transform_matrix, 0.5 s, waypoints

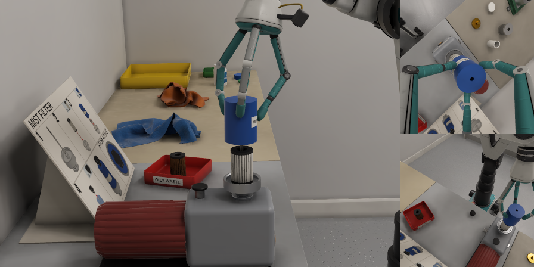R 445 273 296, 21 27 -94, 91 29 29, 53, tips 0 -31 198, 28 17 199, -31 18 199. Camera 508 1305 577, 1 -96 -30, -100 0 -3
matrix: -0.351 0.912 0.213 0.445 0.918 0.292 0.267 0.273 0.182 0.290 -0.940 0.296; gripper: 0.053; thumb: 0.000 -0.031 0.198; index: 0.028 0.017 0.199; middle: -0.031 0.018 0.199

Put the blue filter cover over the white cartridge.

matrix: -0.349 0.914 0.205 0.445 0.920 0.293 0.260 0.273 0.178 0.280 -0.944 0.230; gripper: 0.039; thumb: 0.000 -0.015 0.194; index: 0.006 0.007 0.193; middle: -0.007 0.003 0.191
